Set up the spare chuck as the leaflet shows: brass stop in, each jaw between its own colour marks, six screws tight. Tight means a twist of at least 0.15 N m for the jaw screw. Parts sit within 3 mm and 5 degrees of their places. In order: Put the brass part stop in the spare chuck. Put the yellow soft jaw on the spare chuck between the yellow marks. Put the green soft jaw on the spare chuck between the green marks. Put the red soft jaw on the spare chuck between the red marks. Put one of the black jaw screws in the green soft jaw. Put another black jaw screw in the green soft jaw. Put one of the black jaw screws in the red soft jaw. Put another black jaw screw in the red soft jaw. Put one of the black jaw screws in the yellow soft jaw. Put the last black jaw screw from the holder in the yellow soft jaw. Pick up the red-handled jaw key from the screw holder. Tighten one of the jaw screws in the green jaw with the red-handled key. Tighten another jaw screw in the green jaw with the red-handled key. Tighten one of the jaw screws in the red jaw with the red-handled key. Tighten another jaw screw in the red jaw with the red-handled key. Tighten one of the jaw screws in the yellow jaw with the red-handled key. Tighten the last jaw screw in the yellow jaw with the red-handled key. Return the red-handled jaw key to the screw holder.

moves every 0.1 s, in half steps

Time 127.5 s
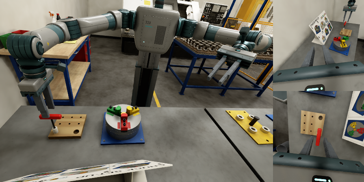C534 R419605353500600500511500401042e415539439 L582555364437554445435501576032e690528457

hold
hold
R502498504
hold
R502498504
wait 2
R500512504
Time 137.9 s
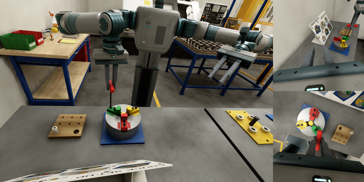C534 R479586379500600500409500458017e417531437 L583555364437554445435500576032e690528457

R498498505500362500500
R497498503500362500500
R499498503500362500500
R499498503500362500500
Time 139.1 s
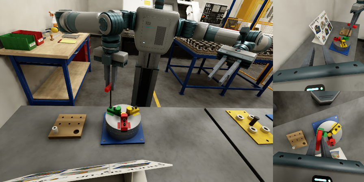C534 R479586379500600500597500477017e417530437 L583555364437554445435500576032e690529457

R499498503500362500500
R498498501500370500500
R498498501500408500500
R499498503500452500500
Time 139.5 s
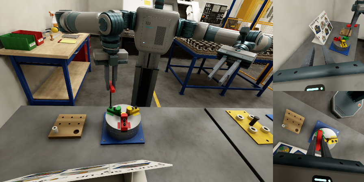C534 R479586379500600501590500543017e417530437 L583555364437554445435500576032e690529457

R497498503
hold
hold
R499502503
R499504503498498501500
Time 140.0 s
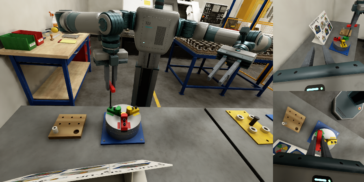C534 R478586379500600500589500546017e417530437 L582555364437554445435500576032e690529457

R499508503
R499510503498506501500
R499508503500546500500
R499506503499590498500
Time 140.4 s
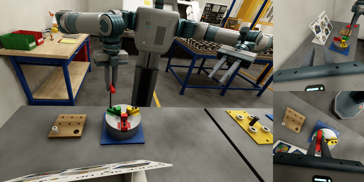C534 R479587379499600500591501541017e417530437 L583555365437554445435501576032e690529457

R499506503499622498500
R499506503499634498500
R499506503499638498500
R499506503499640498500
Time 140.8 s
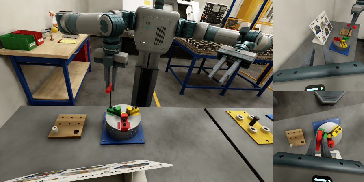C534 R479587379499600500598501478017e417531437 L583555365437554445435501576032e689529457

R499506503499640498500
R498506501499640498500
R498508501499640498500
R498506501499640498500
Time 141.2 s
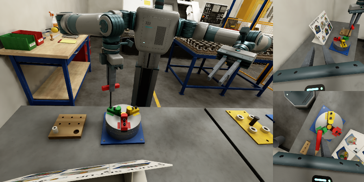C534 R479587379500600500540500409017e417532437 L583555364437554445435500576032e689529457

R499504503500640500500
R499500503500638500500e506500495
R499500503500638500500
R499500503500638500500
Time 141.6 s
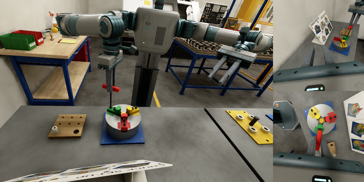C534 R479588379500600500460500408017e417533437 L583555364437554445435500576032e689529457

R499500503500638500500
R499500503500638500500
R499500503500638500500
R499500503500638500500
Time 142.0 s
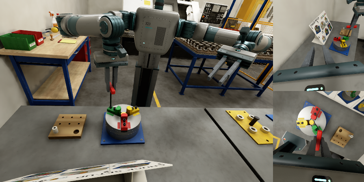C534 R479588379500600500409500458017e417533437 L583555364437554445435501576032e689529457

R498500501500638500500
R496500502499638498500
R496500502499638498500
R497500503498638501500
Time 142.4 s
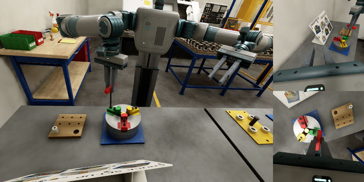C534 R479588379500600500412500547017e417535437 L583555364437554445435500576032e689529457

R499500503498638501500
R499500503500636500500
R498500501500636500500
R498498501500630500500
